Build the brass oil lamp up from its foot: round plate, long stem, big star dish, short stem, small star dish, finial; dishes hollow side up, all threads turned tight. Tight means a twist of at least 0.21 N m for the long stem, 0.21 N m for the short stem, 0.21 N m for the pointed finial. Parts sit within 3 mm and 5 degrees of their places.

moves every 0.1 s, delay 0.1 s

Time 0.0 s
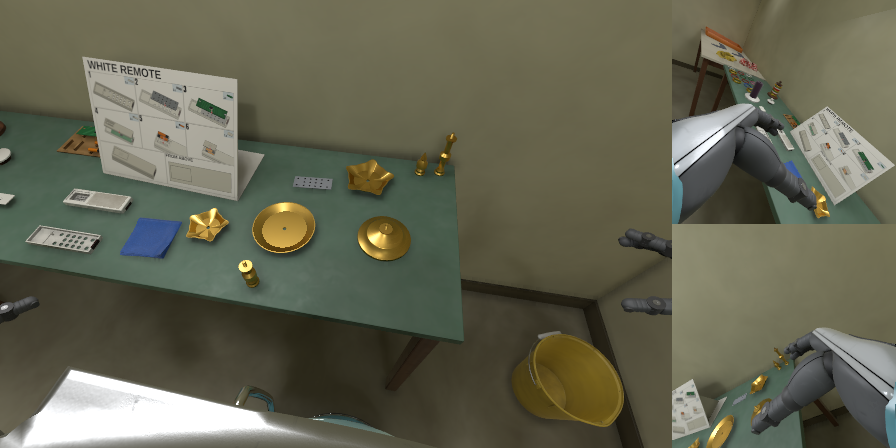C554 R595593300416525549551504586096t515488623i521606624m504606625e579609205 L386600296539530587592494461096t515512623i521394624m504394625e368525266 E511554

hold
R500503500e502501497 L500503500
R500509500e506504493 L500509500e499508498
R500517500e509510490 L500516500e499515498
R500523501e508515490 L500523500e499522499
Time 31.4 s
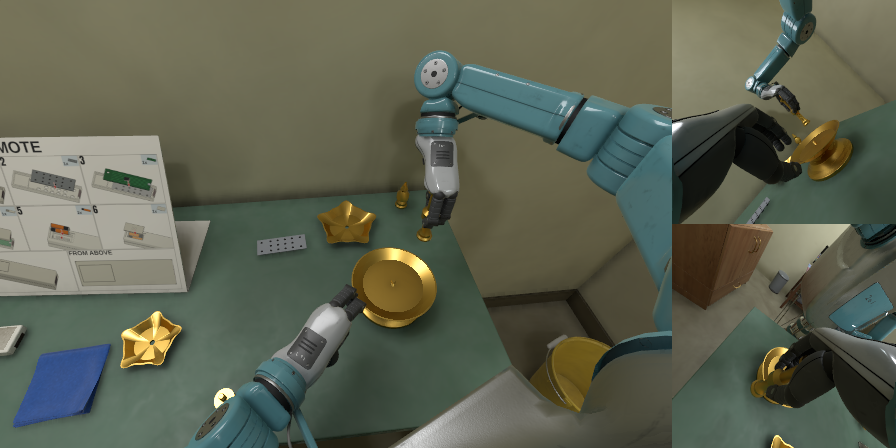C549 R541606349500600501497501400022t516525625i522563625m504562626e587556324 L503618304536574557460567437030t515476625i521431625m504431625e421611216 E472549

R480496498500481500500e478488512
R479496499500481500500e477487512 Le497499503
R479496500500481500500e476486511
R479496500500482500500e475485510
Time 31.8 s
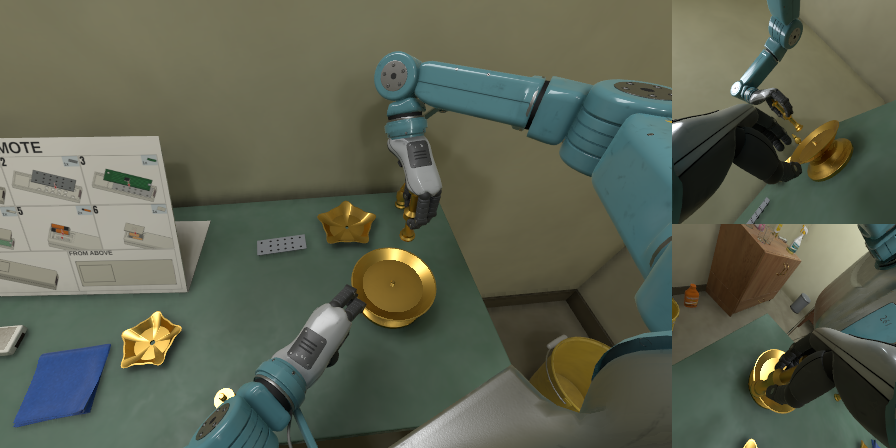C549 R532605349500600501526501403022t516525625i522563625m504562626e578551329 L504618304536574557460567437030t515476625i521431625m504431625e421610216 E472549

R478495500500482500500e475484508
R478495499500481500500e473484508
R478496499500481500500e471483507
R479496500500481500500e472482505
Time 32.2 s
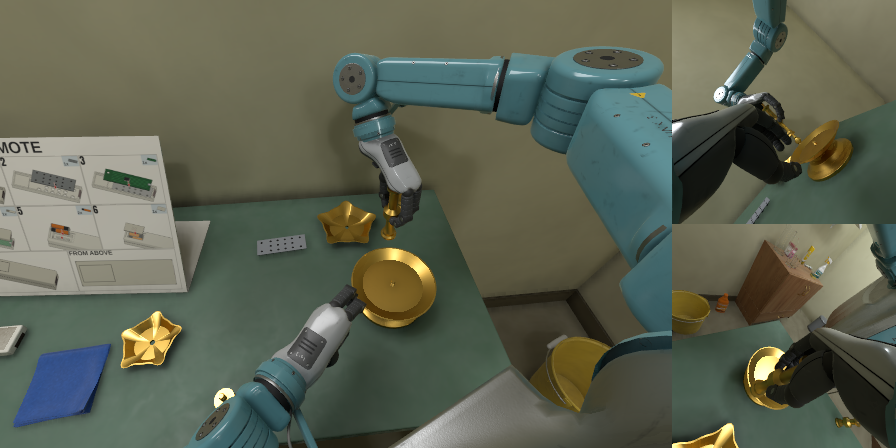C549 R523603348500600500551500414022t516525625i522563625m504562626e567544333 L503618304536574557460567437030t515476625i521431625m504431625e421610216 E472549

R479495500500481500500e472482503
R480496499500482500500e473486502
R482496499500484500500
R486497500500488500500
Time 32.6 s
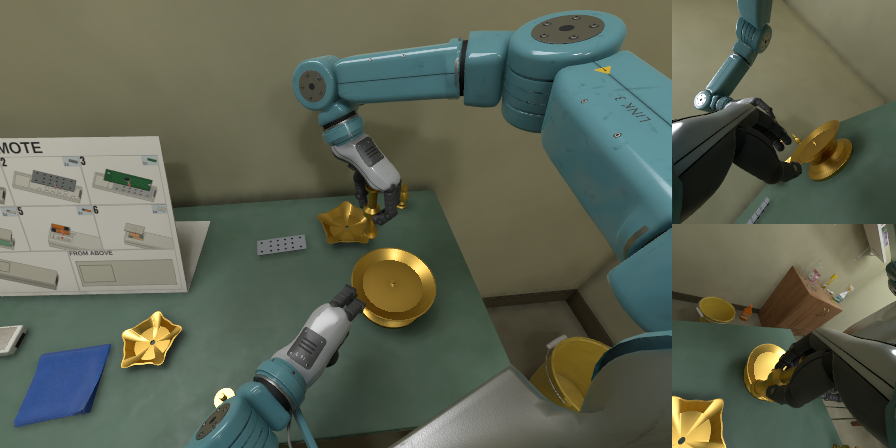C549 R514602348500600500573500431022t516525625i522563625m504562626e555538334 L503619304536574557460567437030t515476625i521431625m504431625e421610216 E472549

R492498500500493500500
hold
hold
hold
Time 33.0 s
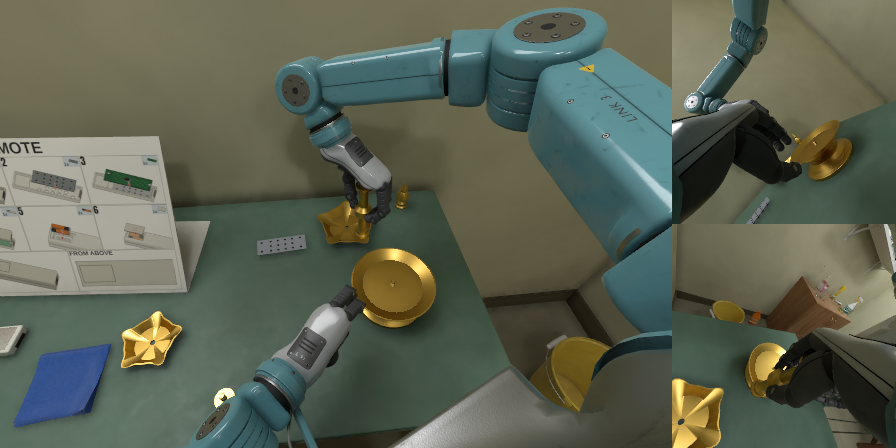C549 R511602348500600500579500438022t516525625i522563625m504562626e550537334 L503619304536574557460567437030t515476625i521431625m504431625e421610216 E472549

hold
B499501499
B494506489
B486516471
B479525456
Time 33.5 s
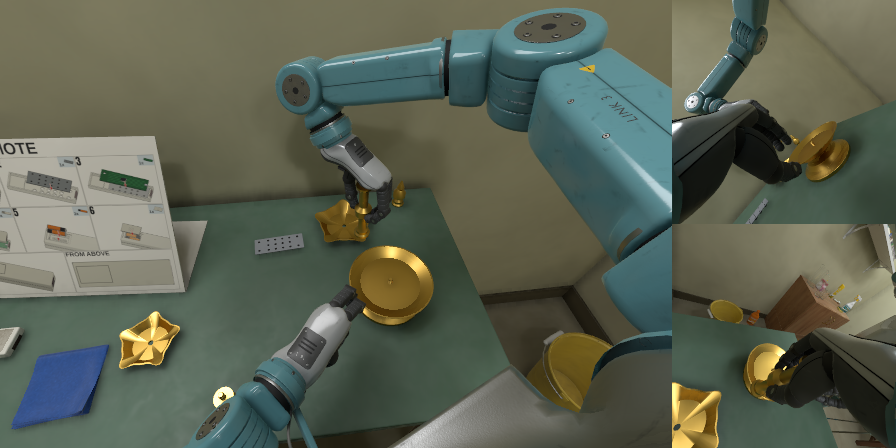C549 R511602348500600500578500438022t516525625i522563625m504562626e549537335 L503619304536574556460567437030t515476625i521431625m504431625e421610216 E472549

B476529450
B478527455
B485519469
B494507487
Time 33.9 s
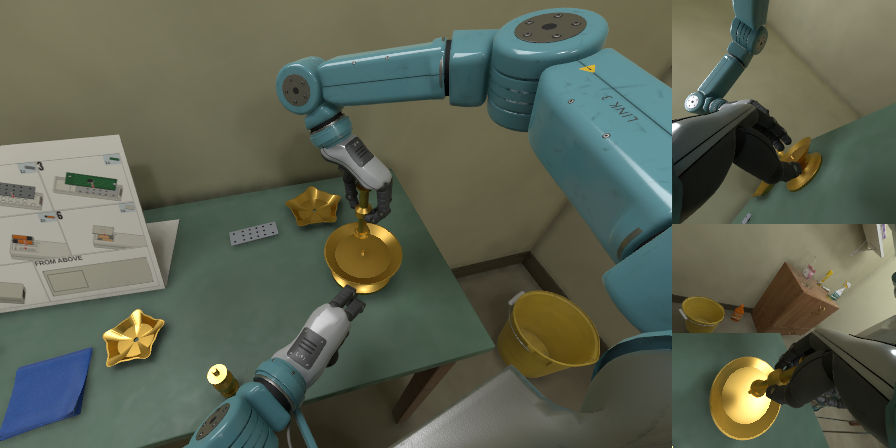C549 R511602348500600500578500438022t516525625i522563625m504562626e550537337 L503619304536574557460567438030t515476625i521431625m504431625e421610217 E472549

hold
hold
hold
hold
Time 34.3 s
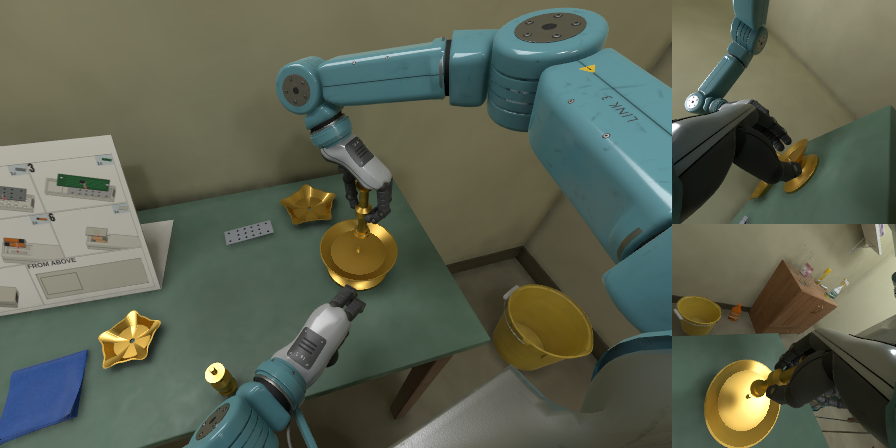C549 R511602348500600500578500438022t516525625i522563625m504562626e550537334 L503619304536574557460567437030t515476625i521431625m504431625e421610216 E472549

hold
hold
R500506500 L499502510500496500500t500497499i500502500m500503500
R499511500 L498503522500492500500t501495499i500501500m500501500
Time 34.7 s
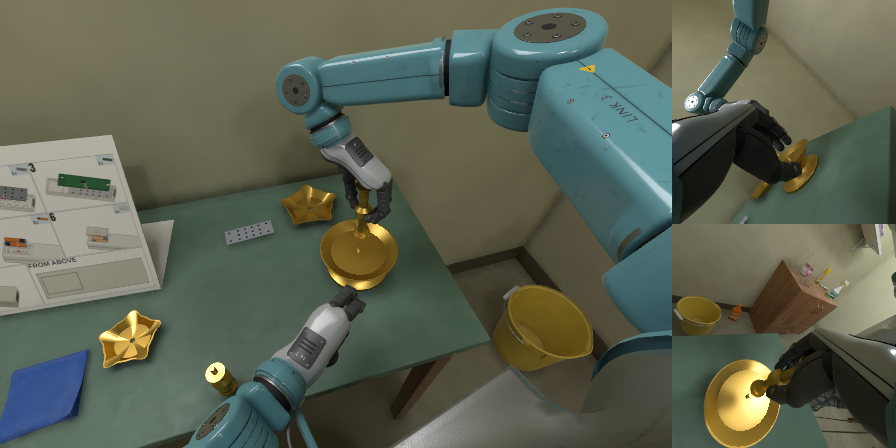C549 R511602348500600500578500438022t516525625i522563625m504562626e551537334 L503619305535574557460567437030t515476625i521431625m504431625e421610216 E472549

R499509500 L498505532499489500500t501487497i500506499m500503499
R500504500 L497506537500487500500t500501500i500499500m500500501
R500500500 L499506534500489500500t500494498i500504499m500503499
L501507528500492500500t499505502i500499501m500501501
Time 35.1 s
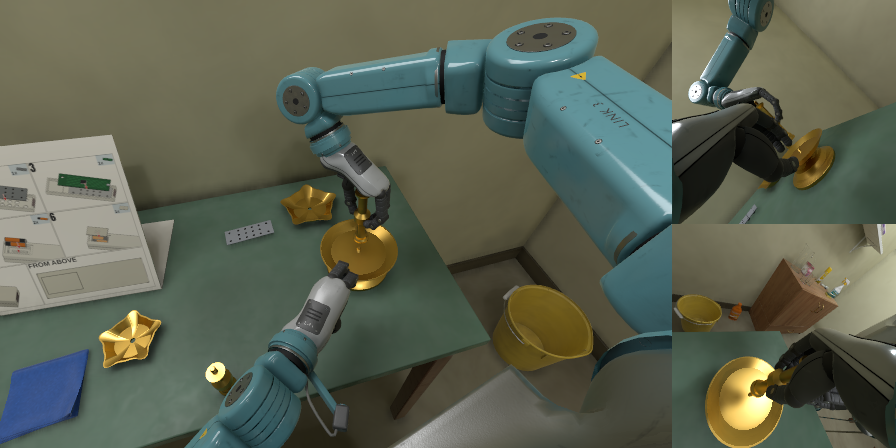C549 R511606348500600500578500438022t516525625i522563625m504562626e550539334 L502621319526574562471567431021t515469623i521434625m504433625e432612219 E472549

L503508524500495500500t500497500i500502500m500501499
L505510521t501491498i499506499m500503499
L505510517t500503500i500499500m500499500
L504511512t500502501i500499501m500501501e505497510
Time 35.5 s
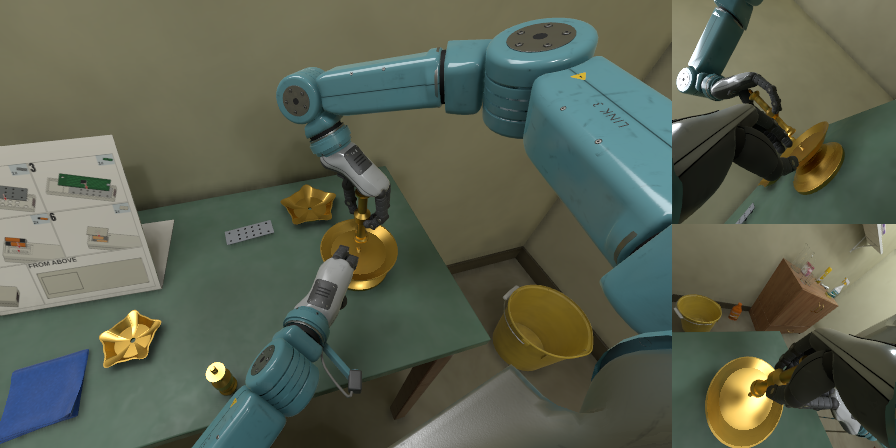C549 R511606348500600500578500438022t516525625i522563625m504562626e550539334 L503625329522575563475567430013t516464622i521438624m504436624e441612224 E472549

L502508506t499502502i500501501m500503501e501498506
L501505502t500499501e500500501
L500504501t500496500i500505500m500505500e501501499
L500504500t500499500i500505500m500505500e501501498
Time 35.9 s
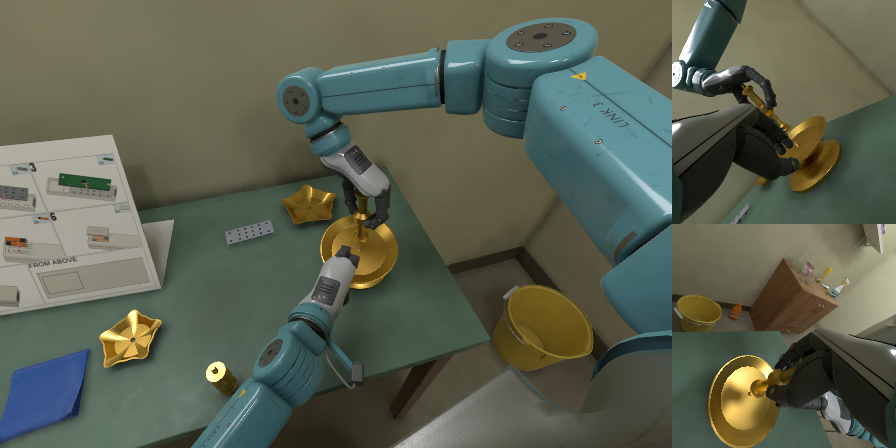C549 R511606348500600500578500438022t516525625i522563625m504562626e550539334 L504628331522575563475567430016t515469625i521438625m504438625e443612227 E472549

L500504499i500505500m500505500e501500497
L500503499i500505500m500505500e501500497
L500502499i500505500m500505500e501500498
Li500505500m500505500e500501499
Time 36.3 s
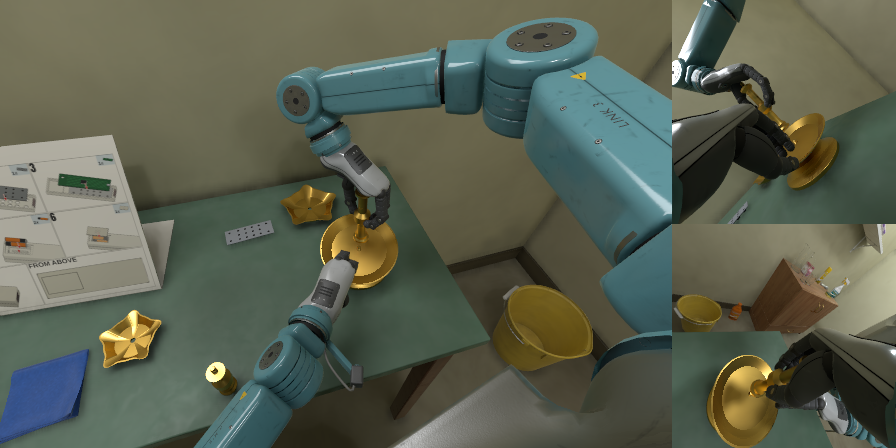C549 R511606348500600500578500438022t516525625i522563625m504562626e550539334 L504629331522575563475567430008t515467624i521444626m504444626e443612226 E472549

Lt500499500i500502500m500501500
Lt501491498i500505498m500502499
Lt502481494i499511495m500506497
Lt503472488i499516492m501509495
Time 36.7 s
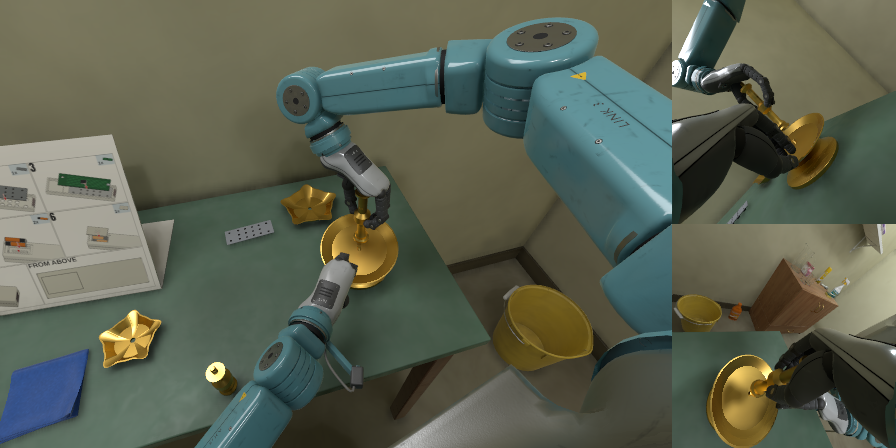C549 R511606348500600500578500438022t516525625i522563625m504562626e550539334 L504629330522575563475567430000t515464624i521450624m504448625e443612226 E472549

Lt503474488i499514493
Lt503480491i500512494m500504498
Lt503489495i502507497m499500500
Lt501506502i502495502m499495503
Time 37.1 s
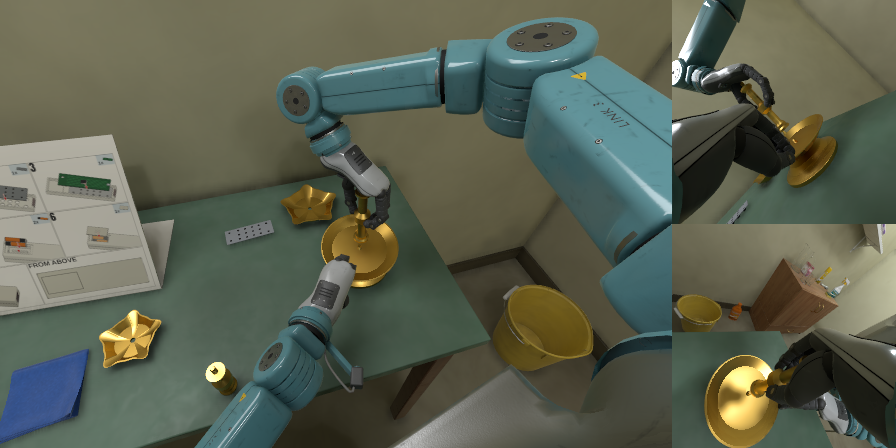C549 R511606348500600500578500438022t516525625i522563625m504562626e550539334 L504629330522575563475566430000t514459622i519451624m505452623e443612226 E472549

Lt501503501i502497501m500496502
hold
Lt501496499i500503499m500501500
Lt502485494i499510495m500505497
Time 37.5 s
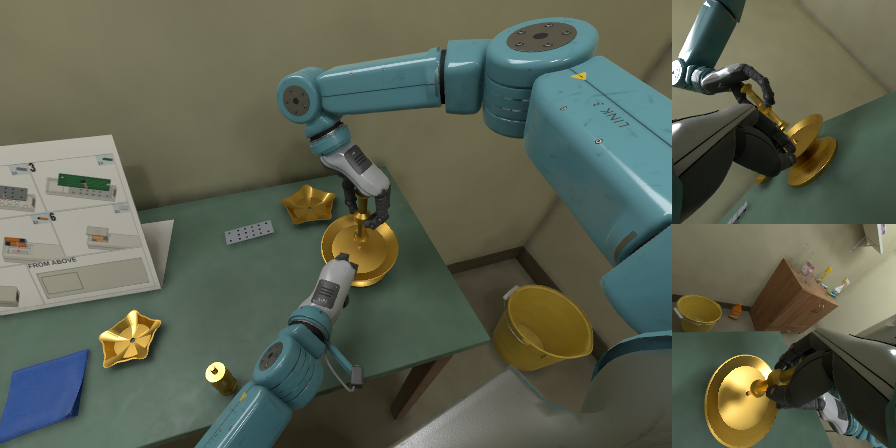C549 R511606348500600500578500438022t516525625i522563625m504562626e550539334 L504629331522575563475567430000t515461623i521448625m504448625e443612226 E472549

Lt503476489i498516492m501509495
R500500500 Lt503478489
R500506501 Lt503481491i498513494m500506497
R500512502 Lt503484493i497510495m500505498
